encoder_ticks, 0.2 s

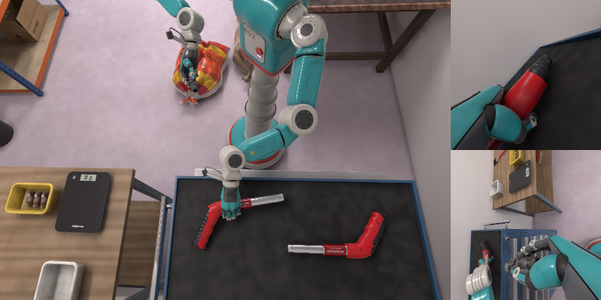R joints 108 53 -104 141 -142 46 33, 330 -4 1100, 42 91 0, 48 -22 -85, 12, tips 10 19 82, 15 38 82, 5 44 82, -7 28 37, -14 28 34. L joints 60 40 -53 68 7 -67 80, 501 306 969, 34 18 -92, -61 -71 -36, 5, tips 10 -24 79, 11 -40 79, 2 -38 79, -8 -42 80, -20 -41 71. Torso joints 405. Camera 516 388 1685, -18 -28 -94, -73 68 -6
3274,2651,861,3651,430,2573,2420,12,10,19,82,15,38,82,5,44,82,-7,28,37,-14,28,34,2734,2499,1450,2817,2129,1290,2961,5,10,-24,79,11,-40,79,2,-38,79,-8,-42,80,-20,-41,71,405

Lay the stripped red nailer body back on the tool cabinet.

3274,2651,861,3651,430,2573,2420,0,12,32,78,15,35,81,4,36,79,-7,28,37,-14,28,34,2735,2499,1450,2818,2129,1289,2960,9,9,-23,79,10,-41,80,2,-41,80,-8,-45,80,-21,-45,71,405
